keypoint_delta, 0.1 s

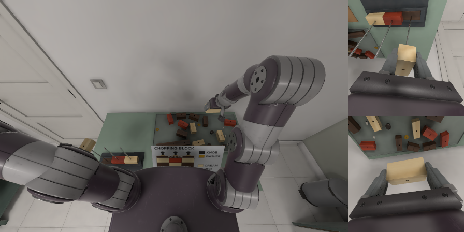R 234 570 465, -1 91 40, -100 1 -5, 85. L -479 638 222, 15 91 39, -97 5 24, 40. Base. Head 0 54. Camera 941, 0 81 58, 100 0 0

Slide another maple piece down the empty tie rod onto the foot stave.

R500500500490499499510499500 L498517503512500497491502496 B500500500 E501500
